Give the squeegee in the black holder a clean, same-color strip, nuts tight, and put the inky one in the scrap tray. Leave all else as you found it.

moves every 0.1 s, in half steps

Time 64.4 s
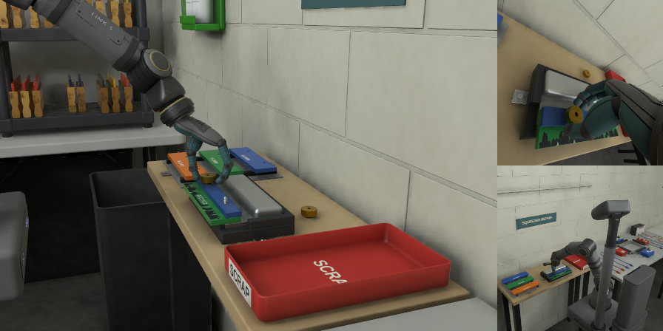C515 R480568479499600500592501461034t513516604i521562605m505562605e395478458

R502498501499650497500
R499500502498652499500
R497502501500652500500
R496502500500650500500
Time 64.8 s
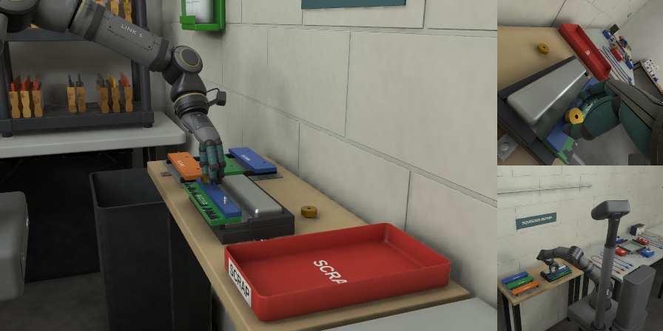C515 R481568479501600500540500409034t513516604i521562605m505562605e401490473

R496502499499650502500
R498502499501650503500
R498502499501642503500
R499500497501604503500
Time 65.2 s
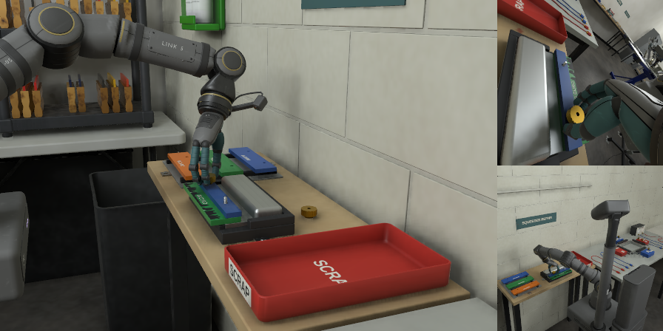C515 R481568479501600500451501413034t513516604i521562605m505562605e417505477

hold
hold
hold
hold
